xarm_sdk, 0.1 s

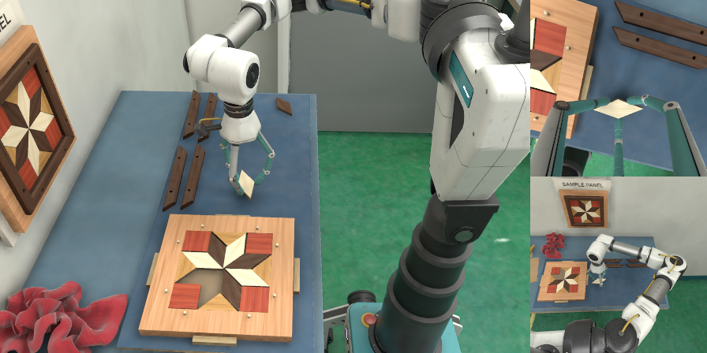R 429 -129 50, -1 0 -100, -26 -97 0, 39, tips 0 -26 199, 22 12 199, -24 14 199. Base. Camera 336 621 799, 4 -72 -70, -100 -4 -2
arm.set_servo_cartesian([428.5, -128.6, 50.2, -179.8, 0.4, -14.8])
arm.set_gripper_position(191)
arm.move_thumb(0.0, -25.7, 198.9)
arm.move_index(22.1, 12.0, 199.1)
arm.move_middle(-23.6, 13.7, 199.3)
base.move(0.0, 0.0, 0.0)

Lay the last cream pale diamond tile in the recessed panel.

arm.set_servo_cartesian([440.6, -66.2, 64.4, -178.8, 2.0, -24.2])
arm.set_gripper_position(120)
arm.move_thumb(0.0, -19.7, 197.6)
arm.move_index(14.2, 8.9, 197.1)
arm.move_middle(-13.8, 7.8, 197.2)
base.move(-0.1, 0.1, 0.0)
